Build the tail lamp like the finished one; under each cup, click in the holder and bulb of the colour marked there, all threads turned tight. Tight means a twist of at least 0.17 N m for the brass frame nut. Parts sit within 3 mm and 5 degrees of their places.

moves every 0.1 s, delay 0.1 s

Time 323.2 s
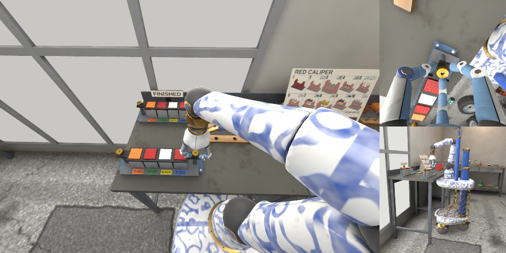C550 R505617314499600499496499400033t500475647i521512646m479512646e549533250 E500550

hold
hold
hold
R500500501500502500500t500505500i496498501m504498501
R500500501500505500500i492495501m508495501
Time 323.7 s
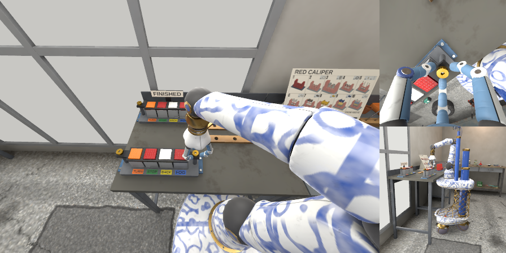C550 R505617314499600500525500403033t500475647i521512646m479512646e550533250 E500550

R500500500500511500500t500506500i496497500m504498500
R500499500500518500500t500506500i495497500m506497500
R500499500500534500500t500502499i496498498m505497498
R500500500499548500500t500506496i489494494m511493494
R500500500499556500500t500510494i483491490m516489490
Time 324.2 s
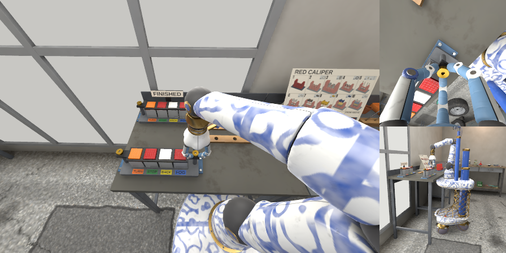C550 R505617315499600500496500400021t500482647i517509648m484510648e549533250 E500550

R500500501500557500500t500513493i481490489m519488488
R500499501500558499500t500514493i479490487m520487487
R500499501500558500500t500515493i478489487m520486487
R500499501500558500500i478490487
R500499501500557500500
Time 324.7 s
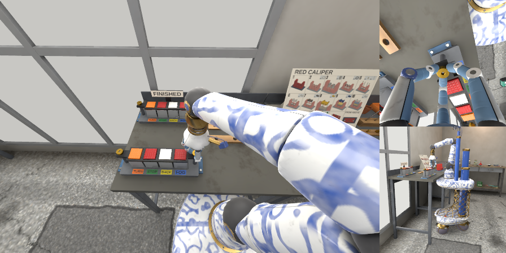C550 R505618314499600499412499452018t500483645i516507646m486509646e545533248 E500550

R500499501499557500500
R500499501500558500500
R500499501500557500500
R500499501500557500500
R500499501499557500500
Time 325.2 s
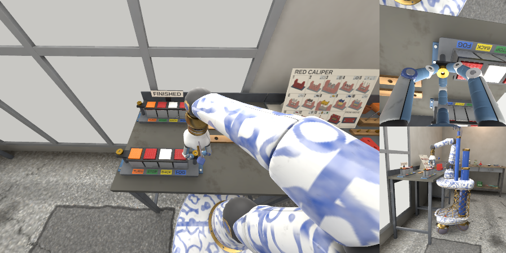C550 R504618315499600500413499550018t500483646i516507646m485509646e542533246 E500550

R500499501500558500500
R501499501500558499500
R501499500500557499500
R500499501500557500500
R501498500500558500500
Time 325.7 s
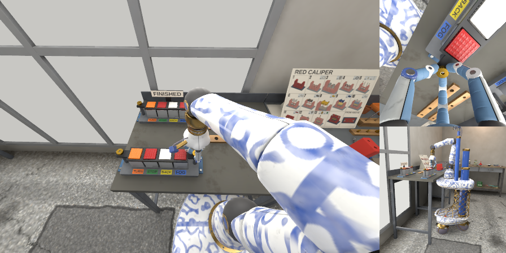C550 R505618314500600499499501600018t500483646i515507646m485508646e538533244 E500550

R501498500500558500500
R500499500500557500500
R500499500500557500500
R500498500500558500500
R500498500500558500500
